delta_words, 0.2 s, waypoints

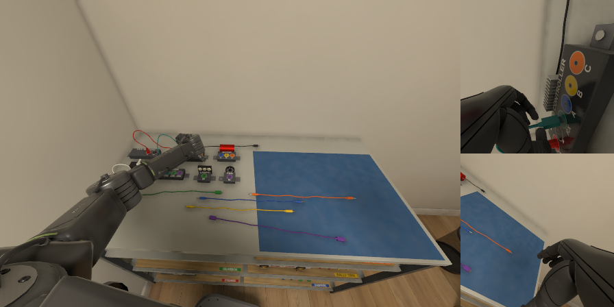R 472 313 112, 0 100 0, 21 0 98, 81, tips 13 -10 103, 18 89 104, 3 90 105, -11 90 102, -24 88 86. L -242 569 587, -70 71 11, -9 7 -99, 7, tips 15 -26 90, 15 -53 91, 5 -37 62, -8 -34 56, -18 -33 50. Base. Head 13 46. Camera 622, 0 72 70, 100 0 0

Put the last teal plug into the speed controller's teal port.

R right 0 tipaway 0t500500500i500500500r500500500 L right 0 open 1t500501500i500500501m500500500r500500501l501500499 B500500500
